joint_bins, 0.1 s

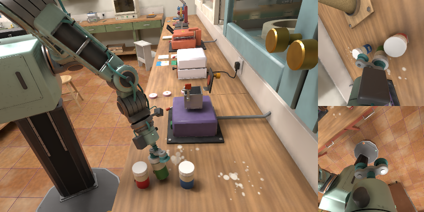R joints 160 -7 67 81 66 -74 135, 382 68 451, 0 3 -100, 72 -70 -2, 40. L joints 127 -9 -37 121 -29 20 -80, 527 413 92, 51 19 -84, -79 -29 -54, 0. Torso joints 690. Camera 909 287 533, -80 29 -53, 39 91 -9

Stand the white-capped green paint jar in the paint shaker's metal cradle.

128 128 128 128 128 128 128 255 131 128 127 129 127 125 127 0 128
